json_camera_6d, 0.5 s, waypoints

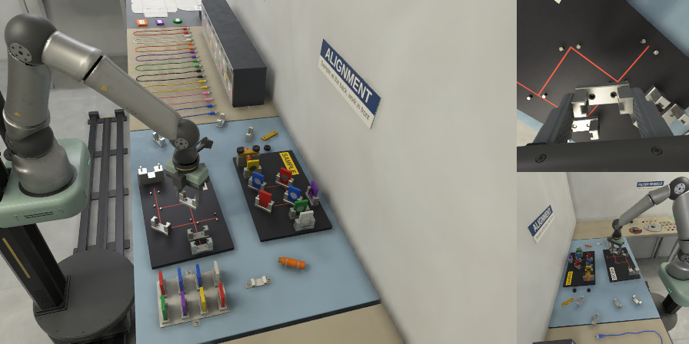R -198 72 1044, -7 73 68, 88 37 -31, 57. Base. Camera 869, 7 -74 -67
{"arm": {"position": [-0.198, 0.072, 1.044], "rotation": [0.472, -0.574, 0.669, 0.879, 0.366, -0.305], "gripper": 0.057}, "base": [0.000, 0.000, 0.000]}

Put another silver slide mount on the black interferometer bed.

{"arm": {"position": [-0.189, 0.117, 1.058], "rotation": [0.436, -0.588, 0.681, 0.897, 0.342, -0.279], "gripper": 0.047}, "base": [0.000, 0.000, 0.000]}
